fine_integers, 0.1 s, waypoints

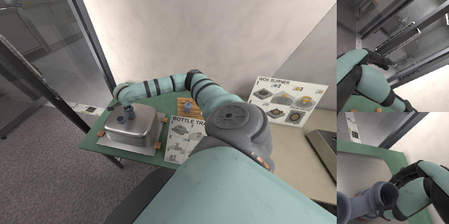R 521 -209 221, 1 0 -100, 94 -34 1, 41, tips 12 12 104, 18 64 105, 2 68 106. L 481 150 432, 43 -90 10, -88 -39 27, 81, tips 13 10 103, 18 -89 104, 3 -89 105. Base. Head -46 49. Camera 73 -55 709, 42 -47 -78, -72 -70 4
52060,-20852,22129,25615,18074,86,4130,1157,1165,10427,1770,6351,10520,209,6759,10584,48056,15021,43184,14948,-6765,13826,8060,1268,1026,10333,1784,-8898,10428,341,-8948,10526,0,0,0,-8022,8525

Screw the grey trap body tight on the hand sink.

51970,-20880,22149,25711,17994,-1,2755,1519,2817,10179,1722,5405,10320,361,5862,10383,48035,14958,43213,14939,-6781,13834,8060,1267,1024,10334,1784,-8896,10429,341,-8945,10526,4,-28,15,-7879,8459
